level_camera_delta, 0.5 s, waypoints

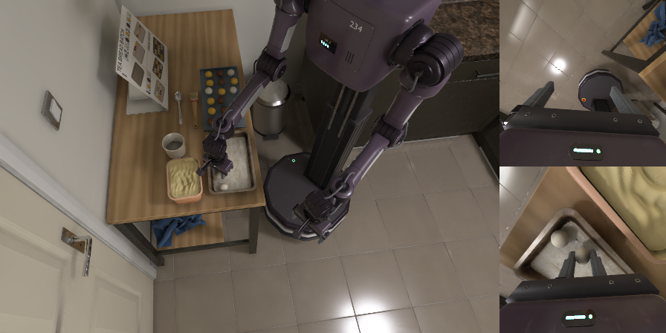R -115 1177 624, 1 100 1, -84 0 55, 27. L 205 1089 367, 1 100 0, -68 0 73, 110. Base. Camera 2014, 1 87 49, 100 -1 0

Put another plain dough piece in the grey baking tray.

R500519502499500501515 L500499501500500500500 B500500500
